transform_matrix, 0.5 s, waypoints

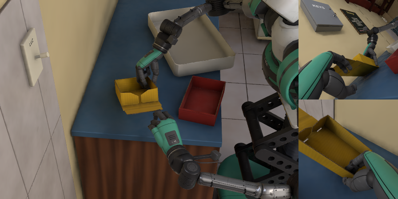R 535 -73 34, -11 42 -90, 98 18 -3, 0, tips 15 39 124, 23 51 124, 6 51 124, -10 43 56, -22 42 51. L 506 170 74, 32 -79 -52, -20 49 -85, 36, tips 15 -21 124, 23 -72 125, 6 -72 126, -10 -40 66, -22 -39 60. Base. Camera 554 1113 981, -1 -76 -65, -100 2 -1
right matrix: -0.151 0.983 -0.107 0.535 0.889 0.183 0.419 -0.073 0.432 -0.032 -0.901 0.034; gripper: 0.000; thumb: 0.015 0.039 0.124; index: 0.023 0.051 0.124; middle: 0.006 0.051 0.124; ring: -0.010 0.043 0.056; little: -0.022 0.042 0.051
left matrix: -0.927 -0.196 0.319 0.506 -0.374 0.487 -0.789 0.170 -0.001 -0.851 -0.525 0.074; gripper: 0.036; thumb: 0.015 -0.021 0.124; index: 0.023 -0.072 0.125; middle: 0.006 -0.072 0.126; ring: -0.010 -0.040 0.066; little: -0.022 -0.039 0.060
base: 0.000 0.000 0.000

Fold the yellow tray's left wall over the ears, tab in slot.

right matrix: -0.167 0.984 -0.065 0.534 0.959 0.177 0.220 -0.066 0.228 -0.025 -0.973 0.019; thumb: 0.018 0.060 0.116; index: 0.021 0.042 0.121; middle: 0.006 0.043 0.120; ring: -0.011 0.042 0.056; little: -0.021 0.042 0.051
left matrix: -0.927 -0.196 0.320 0.507 -0.376 0.487 -0.789 0.162 -0.001 -0.851 -0.525 0.062; thumb: 0.015 -0.021 0.125; middle: 0.006 -0.072 0.125; little: -0.021 -0.039 0.059
